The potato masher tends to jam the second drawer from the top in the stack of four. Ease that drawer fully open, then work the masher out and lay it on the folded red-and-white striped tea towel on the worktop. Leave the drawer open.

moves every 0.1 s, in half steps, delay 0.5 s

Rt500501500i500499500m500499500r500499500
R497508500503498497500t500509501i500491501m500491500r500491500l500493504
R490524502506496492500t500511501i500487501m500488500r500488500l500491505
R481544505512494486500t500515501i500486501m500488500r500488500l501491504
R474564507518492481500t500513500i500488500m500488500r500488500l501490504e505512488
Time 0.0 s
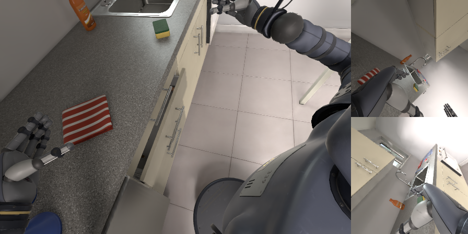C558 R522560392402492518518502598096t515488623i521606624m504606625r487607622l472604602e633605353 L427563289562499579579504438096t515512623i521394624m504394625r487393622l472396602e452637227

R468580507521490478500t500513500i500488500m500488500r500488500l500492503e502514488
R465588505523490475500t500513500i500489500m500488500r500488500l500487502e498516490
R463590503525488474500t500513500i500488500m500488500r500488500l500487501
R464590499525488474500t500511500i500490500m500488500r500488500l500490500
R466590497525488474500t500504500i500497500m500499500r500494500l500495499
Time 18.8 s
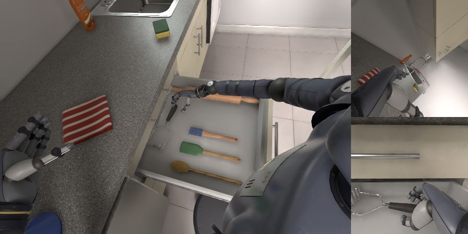C558 R476688384446573459422473556045t515517624i521577625m504577625r487578622l472580609e583628354 L427563289562499579579504438096t515512623i521394624m504394625r487393622l472396602e452637227

R490526494
R494526495
R498524496
R498522496
R500514497
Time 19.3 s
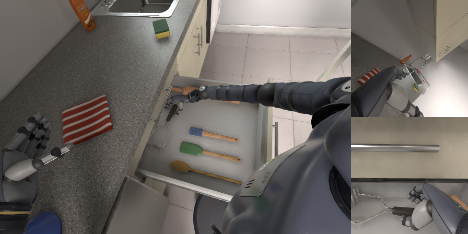C558 R467692381446574460421473556045t515517624i521577625m504577625r487578622l472580609e574630351 L427563289562499579579504438096t515512623i521394624m504394625r487393622l472396602e452637227

hold
hold
Rt500505500i500496500m500496500r500495500l500496500
Ri500495500m500495500l500495500
Rt500505500i500495500m500495500r500494500l500495500
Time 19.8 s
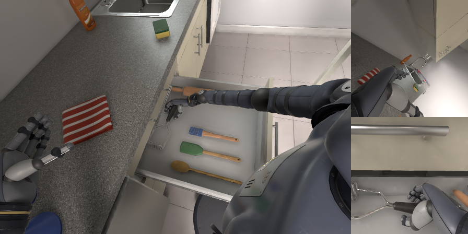C558 R466698379446574460421473556045t515517624i521577625m504577625r487578622l472580609e567632347 L427563289562499579579504438096t515512623i521394624m504394625r487393622l472396602e452637227

Rt500504500i500495500m500495500r500494500l500495500
Rt500503500i500495500m500495500r500494500l500495500
Rt500503500i500495500m500495500r500494500l500495500
Rt500503500i500495500m500495500r500494500l500495500
Rt500499500i500495500m500495500r500494500l500501500
Ri500495500m500495500r500499499l500501500
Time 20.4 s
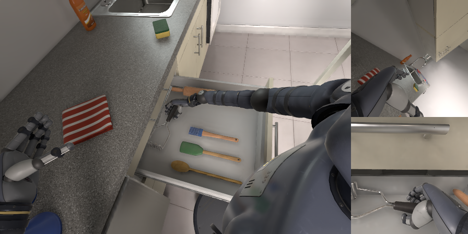C558 R466698379446574460421473556036t515521624i521573625m504573625r487573622l472575609e568632347 L427563289562499579579504438096t515512623i521394624m504394625r487393622l472396602e452637227

Ri500495500m500495500
Ri500495500m500495500
Ri500494500m500500499
Rt500510499i500496499m500498499
Rt501524494i500491496m500495497r500498500l500499500
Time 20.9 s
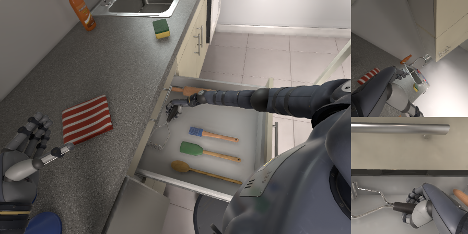C558 R466698379446574460421473556028t515522625i521565626m504565625r487565622l472570609e568632347 L427563289562499579579504438096t515512623i521394624m504394625r487393622l472396602e452637227

Rt503536487i499484492m500490496r501497499l500498500
Rt503537486i499481492m500489496r501496499
Ri499480492m500487495r501495499l500498500
Rl500498500
hold
